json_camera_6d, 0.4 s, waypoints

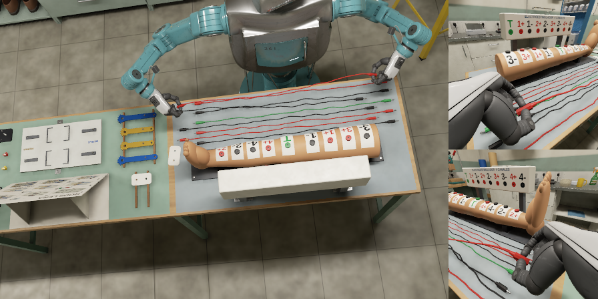R -168 -167 1862, 73 5 68, 25 91 -33, 1, tips 18 35 106, 19 56 108, 6 45 63. L 565 -282 1813, -55 19 81, 11 -95 29, 1, tips 19 -35 106, 19 -56 108, 7 -45 62. Base. Camera 1808, -13 -31 -94
{"right": {"position": [-0.168, -0.167, 1.862], "rotation": [0.638, -0.412, -0.651, 0.249, 0.910, -0.332], "gripper": 0.001, "thumb": [0.018, 0.035, 0.106], "index": [0.019, 0.056, 0.108], "middle": [0.006, 0.045, 0.063]}, "left": {"position": [0.565, -0.282, 1.813], "rotation": [-0.827, -0.251, -0.503, 0.109, -0.949, 0.295], "gripper": 0.001, "thumb": [0.019, -0.035, 0.106], "index": [0.019, -0.056, 0.108], "middle": [0.007, -0.045, 0.062]}, "base": [0.000, 0.000, 0.000]}

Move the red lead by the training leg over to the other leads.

{"right": {"position": [-0.158, -0.140, 1.945], "rotation": [0.641, -0.410, -0.648, 0.247, 0.911, -0.331], "gripper": 0.000, "thumb": [0.020, 0.044, 0.102], "index": [0.020, 0.047, 0.103], "middle": [0.006, 0.046, 0.063]}, "left": {"position": [0.580, -0.259, 1.882], "rotation": [-0.829, -0.249, -0.501, 0.107, -0.950, 0.295], "gripper": 0.000, "thumb": [0.020, -0.043, 0.102], "index": [0.020, -0.048, 0.103], "middle": [0.007, -0.045, 0.062]}, "base": [0.000, 0.000, 0.000]}
